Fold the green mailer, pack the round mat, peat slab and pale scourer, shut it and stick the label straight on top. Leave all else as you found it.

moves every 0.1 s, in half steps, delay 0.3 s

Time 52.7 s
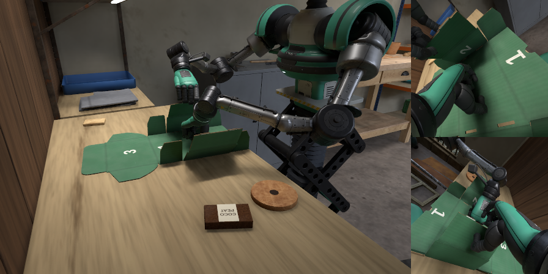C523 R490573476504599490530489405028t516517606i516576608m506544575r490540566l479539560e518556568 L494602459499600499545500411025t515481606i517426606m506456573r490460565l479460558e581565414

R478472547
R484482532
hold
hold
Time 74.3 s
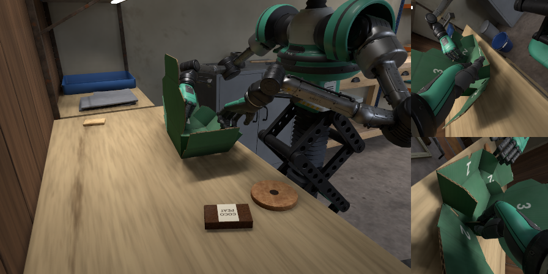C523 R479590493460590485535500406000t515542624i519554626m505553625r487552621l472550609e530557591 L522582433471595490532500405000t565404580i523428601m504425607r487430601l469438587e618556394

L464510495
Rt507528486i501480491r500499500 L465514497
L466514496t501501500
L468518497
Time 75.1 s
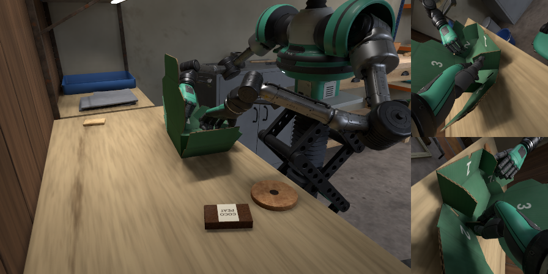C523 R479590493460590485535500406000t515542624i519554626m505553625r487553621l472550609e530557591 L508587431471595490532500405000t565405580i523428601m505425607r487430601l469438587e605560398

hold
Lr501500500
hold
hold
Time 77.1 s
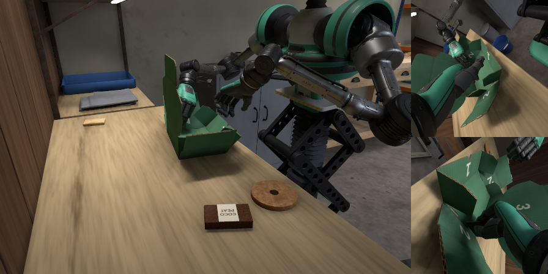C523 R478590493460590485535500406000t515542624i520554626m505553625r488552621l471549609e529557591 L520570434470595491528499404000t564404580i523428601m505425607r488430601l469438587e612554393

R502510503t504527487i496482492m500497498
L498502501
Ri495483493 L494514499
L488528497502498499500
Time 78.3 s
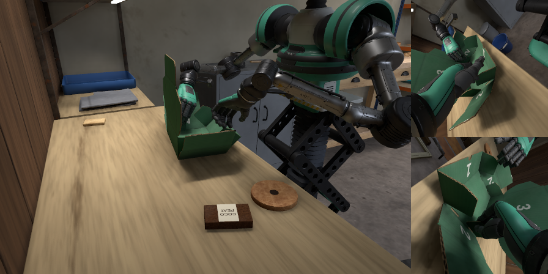C523 R479590493460590485535500406000t514542624i519555626m504554626r488552621l470549608e530557591 L517580433471595491529500404000t564404580i523428601m505425607r488430601l469438587e612557395

L466516491m500499500
L464518492i500499502
L467520493
L468522494
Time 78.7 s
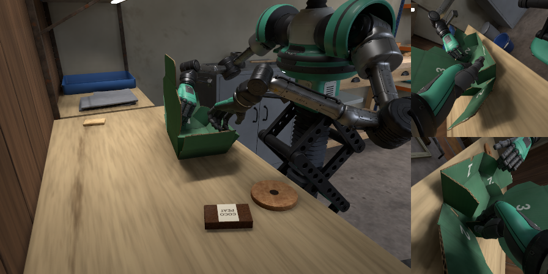C523 R479590493460590485535500406000t515542624i521554626m503553626r487552621l471549608e530557591 L514582433470595492529502404000t564404580i523429600m505426607r488430601l469438587e610558396

Rl503497499 L470524493i501499503
L471526495
L474528495497500500500
L475530494
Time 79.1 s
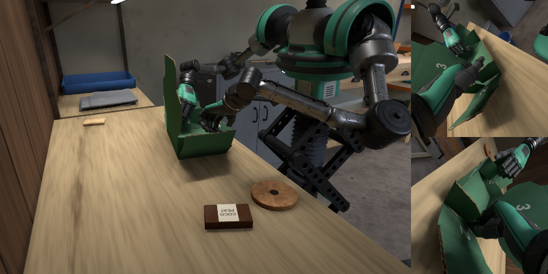C523 R479590493460590485535500406000t515542624i521554626m503553626r487552621l471549608e530557591 L507584431471595493529502404000t564404580i522429600m505425607r488430601l469438587e603559398

L479530499
L484528505
L491522504i502499501
Lm500500501
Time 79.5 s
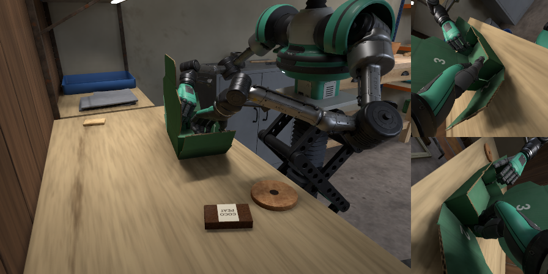C523 R479590493460590485535500406000t515542624i521554626m503553626r487552621l472549609e530557591 L501587430471595493530502405000t564404580i522428601m505425607r488430601l469438587e599560400

hold
hold
Lm499498503
hold
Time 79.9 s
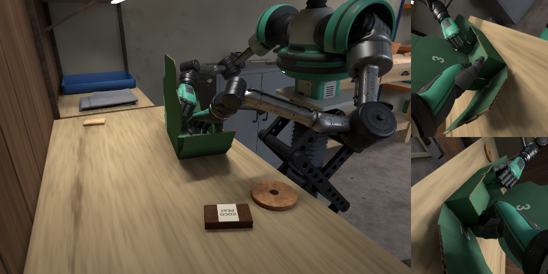C523 R479590493460590485535500406000t515542624i521554626m503553626r487552621l471549609e530557591 L498589430470595493530503405000t564404580i523428601m505426605r488430601l469438587e597561401

hold
Lm499498503
Rt505526488m501496497r500499500l504498499 Lm499498504
Li501500502
Lm500497504
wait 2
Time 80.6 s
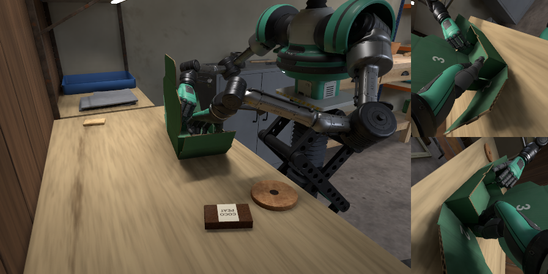C523 R479590493460590485535500406000t515542624i521554626m504553625r487552621l472549609e530557591 L498589431469595493530503405000t564404580i523428601m505426606r488430601l469438587e597561401

R498504501t505522490i498481491m500496498l502498499
R498500501t502509497i499492497m500498499l501499500 Li502499501
R498496501t499500500i499500500m500501500r500501500l500501500 Lm499496504
R500492500t499499500i498501500m500502500l499501500
R499486498t499499500i499502500m500502500r500502500l499502500 Li501499500
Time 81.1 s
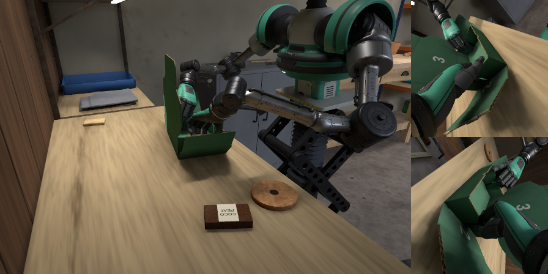C523 R479590493460590485535500406000t515542624i523554626m504553625r487552621l473549609e530557591 L498588430469595493530503405000t564404580i523428602m505426606r488430601l469438587e597561401

R498482501500500497500t500499499i499502499m500503500r500503500l499502500 L502518499
R501464514501502484500t500496499i499505499m500505500r500506500l500503500 L502512499
R507444530503504470500t500490499i500509499m500510500r500508500l500511500 L500504497
R509430538504504462500t500486500i500513500m500512500r500512500l501516500 L500502497m500499502
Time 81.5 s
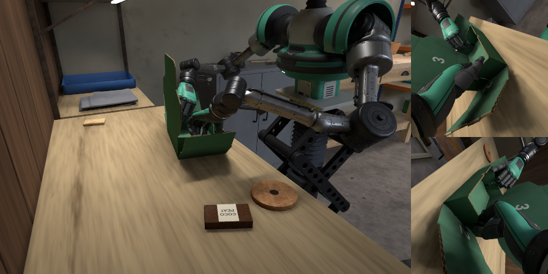C523 R479589493460591485535500406002t515539625i522556627m504555625r487553622l472551609e529557591 L498588431469595493529503404000t564404580i523428601m505424607r488430601l469438587e597561401

R509430541504504459500t500483500i500515500m500515500r500515500l501521500 Lm500500501
R507434542504504459500t500484500i500514500m500514500r500517500l500517501 Li500500501
R505440549504502462500r500511500l500513500 Lm501501500
R495456566500502470500r500507500
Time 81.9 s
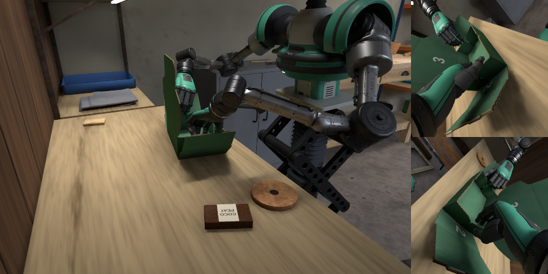C523 R481579498475596487533496406020t515530624i521565625m504565625r487562621l472562609e526553592 L498588431470595493529502404000t564404580i524428601m504423609r488430601l469438587e597560400

R485472582495502481500t500498501 Lm501501499
R477490598491500489500 Li499500501m500501499
R470500609490500493500
R466506614489500496500
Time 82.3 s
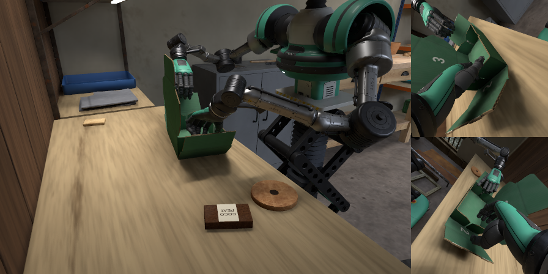C523 R482568508499599489529490405049t515515624i521579625m504579625r487578622l472580610e524548594 L498588430470595492529502404000t564404580i523428601m505424608r488430601l469438587e597560400

R469506607490500497500
R479504569493500498500
R491502527
hold
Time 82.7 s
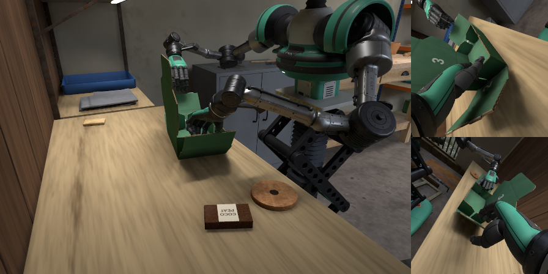C523 R477566529505598483528482406050t515514625i521579625m504579625r487580622l472581609e530545604 L498588430470595492529501404000t564404580i522428601m505425607r488430601l469438587e597560400

Li501500500
hold
hold
hold
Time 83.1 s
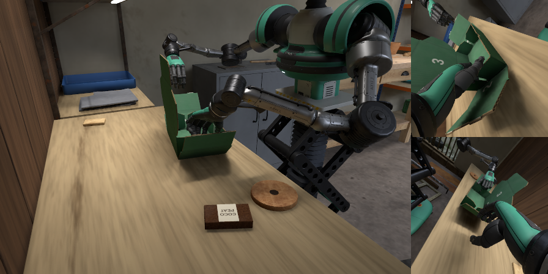C523 R475567538506598479528478406050t515514625i521579625m504579625r487580622l472581609e532543607 L498588431470595492529501404000t564404580i522428601m505426606r488430601l469438587e597560400

R502498499
Li500499500
hold
hold
